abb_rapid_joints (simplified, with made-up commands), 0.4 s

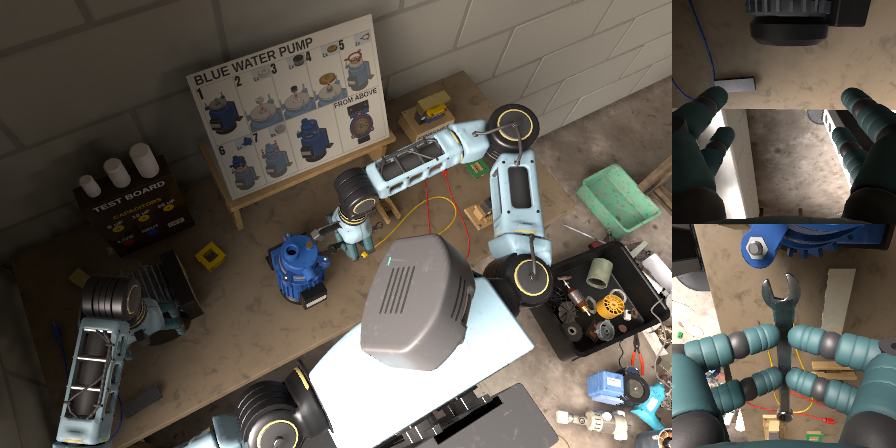R joints 105 36 -102 124 99 -81 87, 351 -74 972, -1 0 -100, 100 -1 -1, 4, tips 19 -10 109, 19 10 108, -19 9 108, -19 -9 109. L joints 131 95 -116 128 96 -103 124, 341 369 1023, 0 0 -100, -1 -100 0, 86, tips 19 51 131, 19 -51 131, -19 -51 131, -19 51 132. Torso joints 692. Base. Camera -33 219 2009, 38 -25 -89, -48 -87 4
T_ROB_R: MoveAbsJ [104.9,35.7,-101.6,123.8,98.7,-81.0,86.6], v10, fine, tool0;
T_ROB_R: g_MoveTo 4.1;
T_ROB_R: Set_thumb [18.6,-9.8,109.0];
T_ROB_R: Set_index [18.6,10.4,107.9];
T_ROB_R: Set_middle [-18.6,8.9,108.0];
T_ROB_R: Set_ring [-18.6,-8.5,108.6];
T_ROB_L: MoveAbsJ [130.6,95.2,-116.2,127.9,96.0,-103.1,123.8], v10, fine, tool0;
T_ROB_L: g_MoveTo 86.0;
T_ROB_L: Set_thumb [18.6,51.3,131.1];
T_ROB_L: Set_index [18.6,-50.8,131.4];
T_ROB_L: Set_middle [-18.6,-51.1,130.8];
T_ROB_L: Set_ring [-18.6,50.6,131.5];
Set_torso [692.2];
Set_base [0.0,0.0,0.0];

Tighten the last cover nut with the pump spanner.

T_ROB_R: MoveAbsJ [104.2,34.8,-101.4,122.1,98.4,-81.3,74.7], v30, fine, tool0;
T_ROB_R: g_MoveTo 0.0;
T_ROB_R: Set_thumb [18.6,-4.6,105.5];
T_ROB_R: Set_index [18.6,4.9,104.4];
T_ROB_R: Set_middle [-18.6,3.9,104.4];
T_ROB_R: Set_ring [-18.6,-4.5,105.7];
T_ROB_L: MoveAbsJ [130.6,95.2,-116.2,128.0,96.1,-103.1,123.8], v10, fine, tool0;
T_ROB_L: g_MoveTo 86.6;
T_ROB_L: Set_thumb [19.3,50.7,130.9];
T_ROB_L: Set_index [18.6,-51.0,131.4];
T_ROB_L: Set_middle [-18.6,-52.1,130.6];
T_ROB_L: Set_ring [-18.6,51.7,131.3];
